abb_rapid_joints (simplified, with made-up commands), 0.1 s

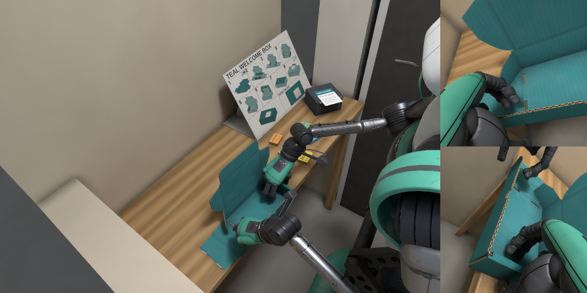R joints 20 24 -44 103 44 -65 -31, 399 1 26, 7 -3 -100, 30 95 -1, 35, tips 15 22 124, 23 72 125, 6 72 125, -10 40 62, -22 39 57. L joints -19 18 -4 129 10 -67 26, 375 197 50, 2 -18 -98, -99 -12 0, 50, tips 15 -14 124, 24 -79 125, 6 -79 125, -10 -40 66, -22 -39 60. Torso joints 330. Base. Camera 108 590 910, 47 -54 -70, -82 -55 -13
T_ROB_R: MoveAbsJ [20.5,23.9,-43.5,103.0,43.8,-64.7,-30.5], v10, fine, tool0;
T_ROB_R: g_MoveTo 35.5;
T_ROB_R: Set_thumb [15.1,21.6,124.1];
T_ROB_R: Set_index [23.2,72.1,125.3];
T_ROB_R: Set_middle [5.9,72.1,125.2];
T_ROB_R: Set_ring [-9.9,40.4,62.0];
T_ROB_R: Set_little [-21.9,39.4,56.6];
T_ROB_L: MoveAbsJ [-18.5,18.5,-4.4,128.7,10.2,-66.9,26.0], v10, fine, tool0;
T_ROB_L: g_MoveTo 50.1;
T_ROB_L: Set_thumb [15.0,-14.2,124.4];
T_ROB_L: Set_index [24.0,-79.1,125.0];
T_ROB_L: Set_middle [6.2,-79.3,125.1];
T_ROB_L: Set_ring [-9.8,-40.3,66.2];
T_ROB_L: Set_little [-21.6,-39.4,59.7];
Set_torso [330.4];
Set_base [0.0,0.0,0.0];

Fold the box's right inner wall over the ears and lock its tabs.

T_ROB_R: MoveAbsJ [19.8,23.8,-43.9,101.0,43.8,-62.5,-32.1], v80, fine, tool0;
T_ROB_R: g_MoveTo 35.6;
T_ROB_R: Set_thumb [15.2,21.8,124.0];
T_ROB_R: Set_index [23.1,72.2,125.3];
T_ROB_R: Set_middle [5.9,72.2,125.2];
T_ROB_R: Set_ring [-9.9,40.6,63.7];
T_ROB_R: Set_little [-20.9,39.2,58.1];
T_ROB_L: MoveAbsJ [-18.2,18.4,-4.6,127.7,10.1,-66.2,25.9], v40, fine, tool0;
T_ROB_L: Set_thumb [15.1,-13.8,124.4];
T_ROB_L: Set_index [24.6,-78.5,124.8];
T_ROB_L: Set_middle [6.3,-78.9,125.1];
T_ROB_L: Set_ring [-9.8,-39.8,66.2];
T_ROB_L: Set_little [-21.3,-39.0,59.6];
